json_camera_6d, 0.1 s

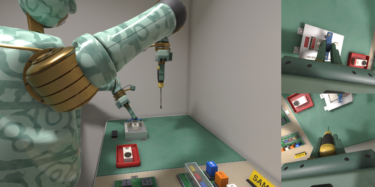R 93 -74 771, -2 98 19, -1 -19 98, 29. L -36 123 898, 55 84 0, 11 -8 -99, 14. Base. Camera 388, -3 -98 -19
{"right": {"position": [0.093, -0.074, 0.771], "rotation": [-1.000, -0.017, -0.015, -0.012, -0.187, 0.982], "gripper": 0.029}, "left": {"position": [-0.036, 0.123, 0.898], "rotation": [0.829, -0.543, 0.137, 0.113, -0.077, -0.991], "gripper": 0.014}, "base": [0.000, 0.000, 0.000]}

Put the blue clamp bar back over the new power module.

{"right": {"position": [0.093, -0.074, 0.770], "rotation": [-1.000, -0.016, -0.015, -0.012, -0.187, 0.982], "gripper": 0.000}, "left": {"position": [-0.037, 0.126, 0.898], "rotation": [0.829, -0.545, 0.130, 0.108, -0.073, -0.991], "gripper": 0.012}, "base": [0.000, 0.000, 0.000]}
